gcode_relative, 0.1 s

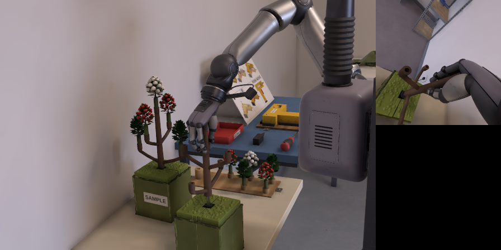R 298 186 299, -2 -1 -100, 16 99 -1, 9, tips 12 27 104, 20 48 106, 5 49 105, -8 36 47. Base. Camera -330 1035 705, 59 -74 -31, -79 -61 -6

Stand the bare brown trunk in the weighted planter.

G91 G1 X-0.2 Y0.0 Z-0.4 A0.0 B0.0 C0.0 S0.0
